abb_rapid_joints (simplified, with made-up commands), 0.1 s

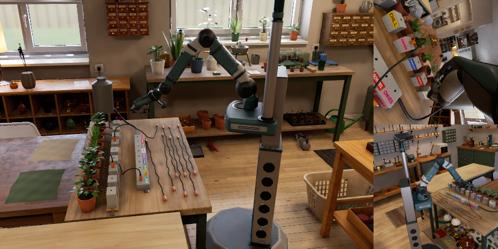R joints -5 34 113 -22 -36, 673 51 195, 40 -31 -86, 82 55 19, 5, tips 18 32 106, 18 61 108, 6 43 74. Torso joints 715. Base. Camera -10 1789 909, 20 -90 -39, -98 -22 1
MoveAbsJ [-5.4,34.2,113.2,-22.3,-35.7], v10, fine, tool0;
g_MoveTo 5.0;
Set_thumb [17.5,32.3,106.1];
Set_index [17.9,61.3,107.9];
Set_middle [6.2,43.3,74.5];
Set_torso [715.4];
Set_base [0.0,0.0,0.0];

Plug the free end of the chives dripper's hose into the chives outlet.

MoveAbsJ [1.1,32.2,114.0,-16.0,-27.1], v400, fine, tool0;
g_MoveTo 5.4;
Set_thumb [17.5,32.3,106.7];
Set_index [17.9,61.4,107.5];
Set_middle [6.2,43.4,74.7];
Set_base [0.2,0.0,0.0];
